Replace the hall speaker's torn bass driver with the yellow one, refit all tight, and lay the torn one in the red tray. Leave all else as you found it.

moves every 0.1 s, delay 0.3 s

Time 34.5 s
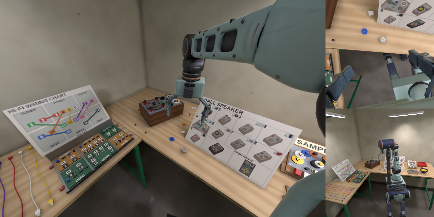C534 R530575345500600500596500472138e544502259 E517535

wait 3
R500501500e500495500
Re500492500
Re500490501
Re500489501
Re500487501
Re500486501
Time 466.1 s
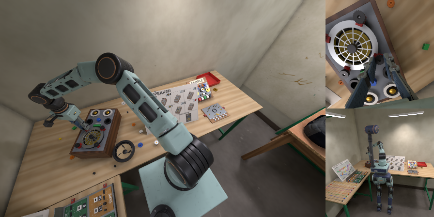C551 R383646330500600500402500520023e467548331 E476552

R500499500501553500500
R500499500501553500500
R500499500500553500500e497493491
R500499500500553500500
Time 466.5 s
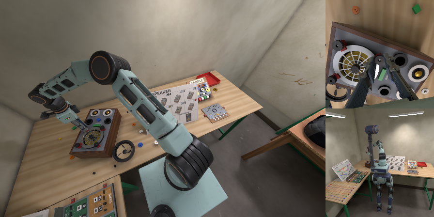C551 R383646330500600500438500579022e466545327 E476552

R500499500500554500500
R500499500500553500500
R500499500500554500500
R500499500500553500500
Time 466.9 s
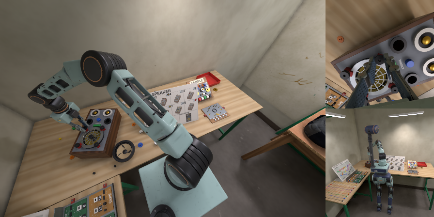C551 R384646330500600500523500597022e464541322 E476552

R500499500500553500500e497495490
R500499500500554500500
R500499500500553500500
R500499500501553500500
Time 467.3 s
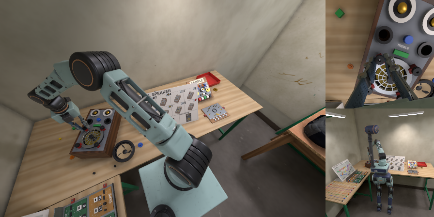C551 R384646330500600500586500551022e462538316 E476552

R500498500501553500500
R500498500500553501500
R500498500500554501500
R500498500500553500500
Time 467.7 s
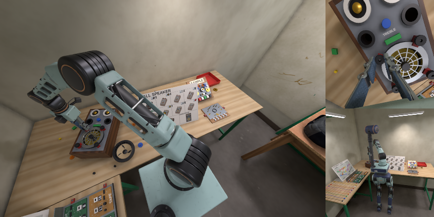C551 R384646330500600500597500474022e460537311 E476552

R500498500500542500500e497499492
R500498500500522500500
R501499501500508500500
hold
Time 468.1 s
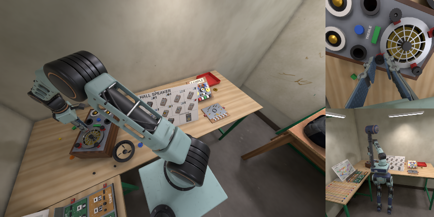C551 R384646330500600500552500415023e458535305 E476552

hold
R501498500501501500540
R501498500501501500540
R500498500500500500540
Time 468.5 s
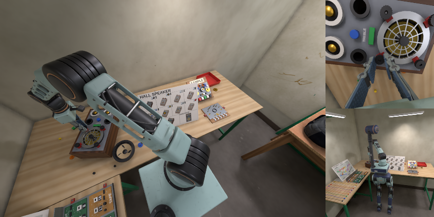C551 R384646330500600500542500409023e457535305 E476552

R500498499500500500540
R501490499500500500540
R505482497500499500540
R517483492500490500540
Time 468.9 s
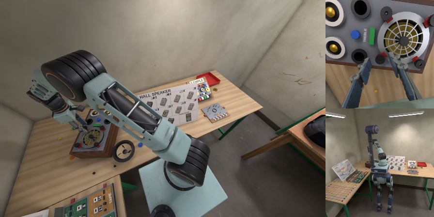C551 R384645330500600500542500409048e457535304 E476552

R529488487500480499540
R539493483500471499533
R543498481500466499500
R545500479499465499500
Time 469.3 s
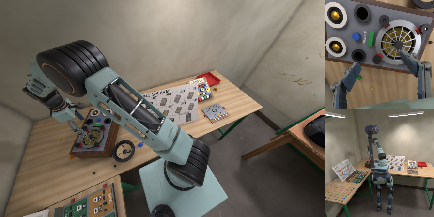C551 R389639328499600500551501414112e461529303 E476552

R545500479499465499500
R545500480500466499500
R545500479500465499500
R545500479499465499500e531482497
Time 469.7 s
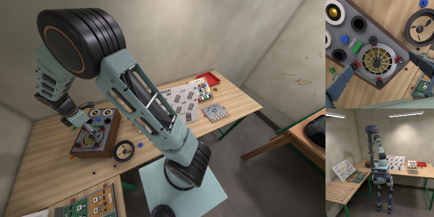C551 R408637319499600500586501450138e474517301 E476552

R545501480499465499500e530484496
R544503480500465499500e527486493
R542507480500465499500
R534520485500466499500
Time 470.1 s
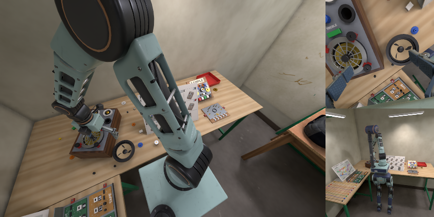C551 R427638311499600500600501501138e488507299 E476552

R523533490500467499500
R511538494499472498500
R503536498500479499500
R500530500500488500500
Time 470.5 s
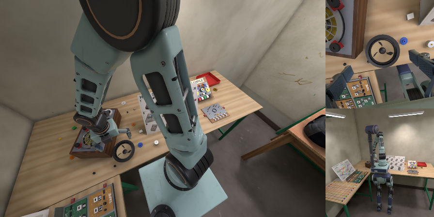C551 R444644303499600501586501551138e497503297 E476552

R500523500
R500512501
R500503500
hold
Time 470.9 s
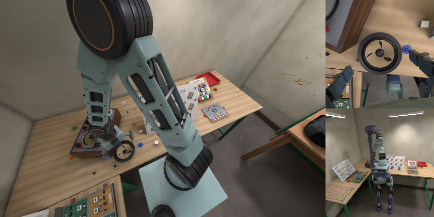C551 R446658302500600500569500573138e487510304 E476552

hold
R500505501
R500509500
R500510500
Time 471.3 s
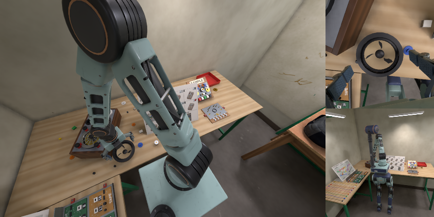C551 R446660302500600500569500572138e484511304 E476552

R500510500
R500512500
R499513500
R500512500
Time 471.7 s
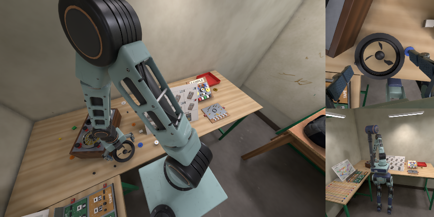C551 R446664302500600500569500572138e482513305 E476552

R500510500
R500506500
hold
hold
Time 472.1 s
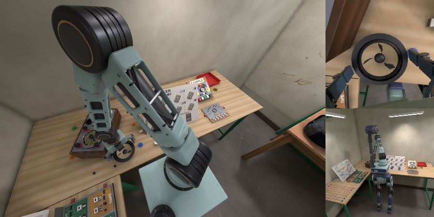C551 R446669302500600500569500572138e477516305 E476552

hold
R500500500500500500486
hold
hold
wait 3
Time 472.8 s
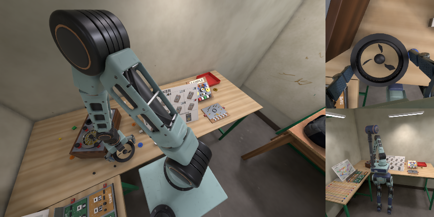C551 R446670302500600500569500572138e475517305 E476552

hold
hold
hold
hold
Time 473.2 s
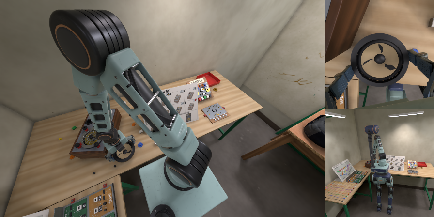C551 R446670302500600500569500572133e475517305 E476552

R500496500
R500490500
R500480500
R501471500
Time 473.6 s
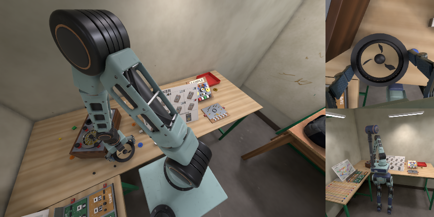C551 R446670302500600500569500572133e475517305 E476552

R500461500
R500454499
R500452499
R500454500
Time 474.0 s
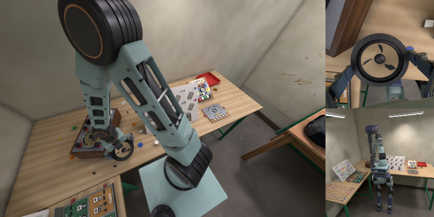C551 R446661302500600500569500572133e482513304 E476552

R499459500
R499465500
R499476500
R500488500
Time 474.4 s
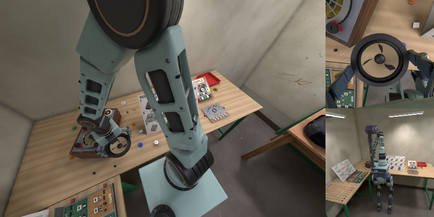C551 R446641302500600500569500572133e499503298 E476552

hold
hold
hold
B500499500
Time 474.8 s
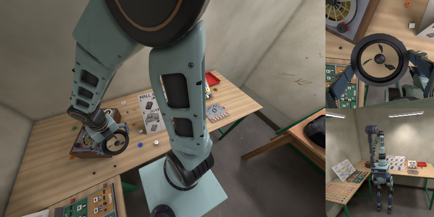C551 R446633302500600500569500572133e506499292 E476552

B500497500
B500495500
B500492500
B500489500
B500487500
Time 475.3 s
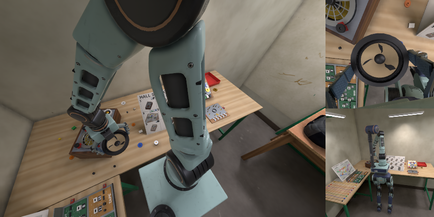C551 R446633302500600500569500572133e506499292 E476552

B500484500
B499481500
B499479500
B500477499
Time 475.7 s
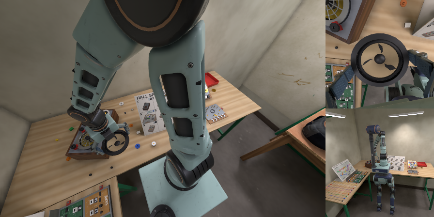C551 R446633302500600500569500572133e505499291 E476552

B500475499
B500473500
B499470500
B499468500
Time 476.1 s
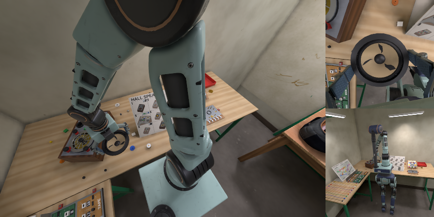C551 R446633302500600500569500572133e505499291 E476552

R500499500 B499467500
B500466500
B500465500
B500463499
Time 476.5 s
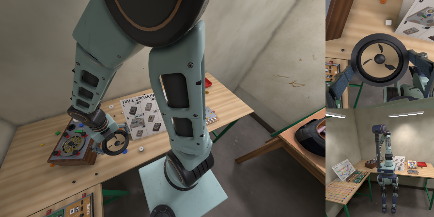C551 R446633302500600500569500572133e504499291 E476552

B499462499
B499462500
B499462500
B500460500
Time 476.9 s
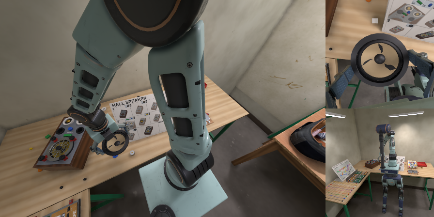C551 R446633302500600500569500572133e504499291 E476552

B500459500
B499460500
B499460499
B499461499
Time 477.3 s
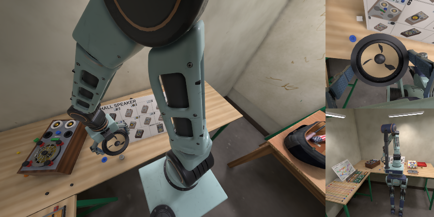C551 R446633302500600500569500572133e503499291 E476552

B500462500
R500498500 B500462500
B499463500
B499464499
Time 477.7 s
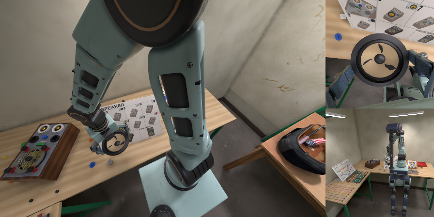C552 R446633302500600500569500572133e503499291 E476552

B499466499
B500467500
B500468500
B500470500
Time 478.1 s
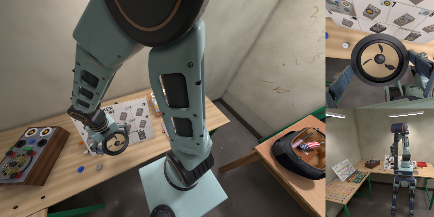C551 R446633302500600500569500572133e504499291 E476552

B499472500
B499475500
B500476500
B500478500
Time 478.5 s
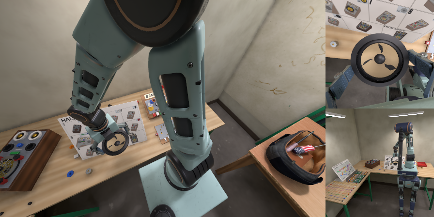C552 R446633302500600500569500572133e504499291 E476552

B500481499
B499484499
B500486500
B500489500
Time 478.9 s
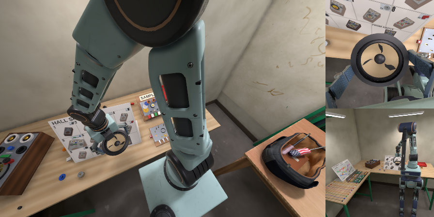C552 R446633302500600500569500572133e504499291 E476552

B500491500
B500494500
hold
hold
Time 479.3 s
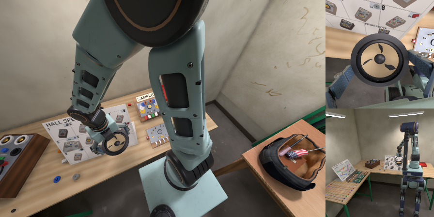C552 R446633302500600500569500572133e505499291 E476552

hold
hold
hold
R511498508500501500500
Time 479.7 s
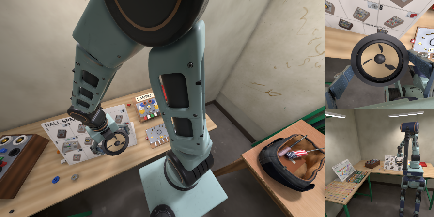C551 R446633302500600500569500572133e506499292 E476552

R523498518500503500500
R533498525500506500500
R538498530500508500500
R541498533501509500500
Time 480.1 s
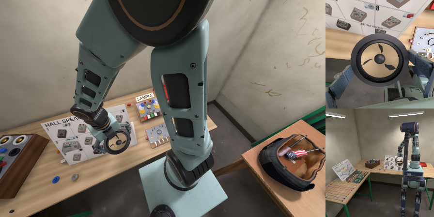C551 R448633304500600500570500572133e507499291 E476552

R542497533501509499500
R544497533500509499500
R544498533500509499500
R543498533501509499500
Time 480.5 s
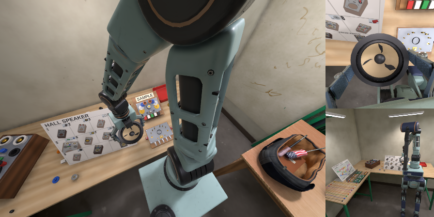C551 R465633318499600500578501562133e514497287 E476552

R542498535501509499500
R538498538501509499500
R533498543500509499500
R524498547500509499500
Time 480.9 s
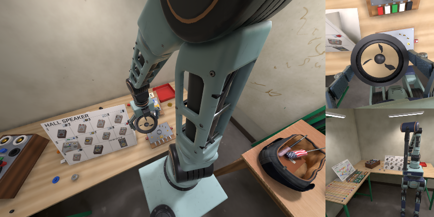C551 R484633332499600500586501551133e519496286 E476552

R515498551501509499500
R511498553501509499500
R508498553501509500500
R508499553501509500500
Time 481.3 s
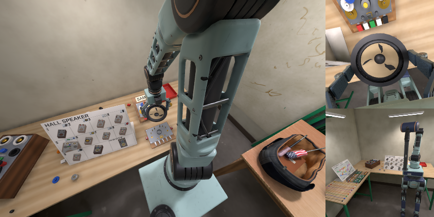C551 R496633351500600499592501539133e521498295 E476552

R508499553501509500500
R508498553501509500500e504518533
R508498553502509500500
R508498552502509500500
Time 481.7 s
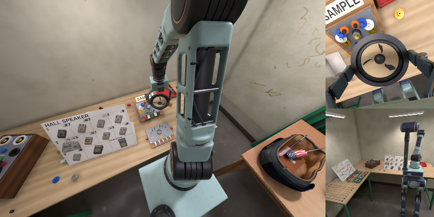C551 R500633375500600499597500526133e522504311 E476552

R508498553501509500500
R508498552501509500500
R508498553501509500500
R507498553501509500500
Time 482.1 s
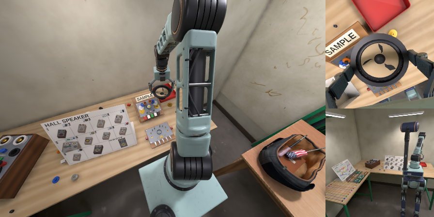C551 R503633395500600499599500514133e523513326 E476552

R507498554502509500500
R508501553502509500500
R508506550502508500500
R505518537502508500500
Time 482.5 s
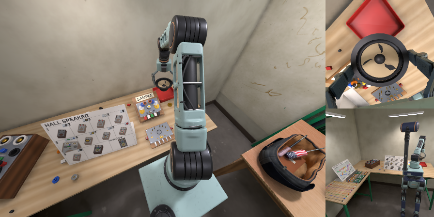C552 R506633421500600498600500498133e522527341 E476552

R503527522502507500500
R501527510502505500500
R500520504
R499510500501501500500
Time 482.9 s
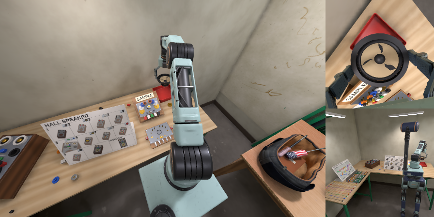C552 R509637438500600499599500487133e520548354 E476552

R500502499
hold
R500497500
R500499500
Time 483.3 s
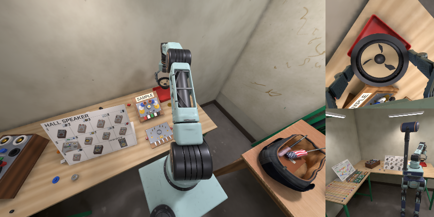C552 R509648440500600500598500482133e520554356 E476552

R500507501
R501517502
R502527502
R502532501
